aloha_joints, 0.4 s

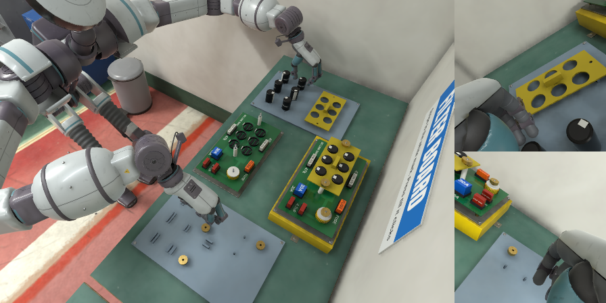R joints 131 55 -86 111 64 -77 59, 793 -214 935, 0 0 -100, 100 -1 0, 34, tips 23 21 139, 23 96 140, 9 54 92. L joints 87 76 -40 98 67 -68 25, 769 560 870, 0 0 -100, -99 -10 0, 43, tips 22 -26 153, 33 -90 154, 9 -90 154. Torso joints 268. Base. Camera 1031 -477 1721, -31 50 -81, 84 54 2
[1.512, 1.318, -0.697, 1.718, 1.171, -1.185, 0.439, 0.37, 0.022, -0.026, 0.153, 0.033, -0.090, 0.154, 0.009, -0.090, 0.154, 2.294, 0.953, -1.495, 1.938, 1.117, -1.336, 1.030, 0.29, 0.023, 0.021, 0.139, 0.023, 0.096, 0.140, 0.009, 0.054, 0.092, 0.268, 0.000, 0.000, 0.000]

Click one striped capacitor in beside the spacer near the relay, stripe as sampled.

[1.494, 1.319, -0.701, 1.720, 1.161, -1.165, 0.448, 0.28, 0.022, -0.030, 0.153, 0.033, -0.083, 0.154, 0.009, -0.084, 0.154, 2.293, 0.953, -1.495, 1.938, 1.117, -1.337, 1.030, 0.29, 0.023, 0.020, 0.139, 0.023, 0.096, 0.141, 0.009, 0.054, 0.093, 0.268, 0.000, 0.000, 0.000]
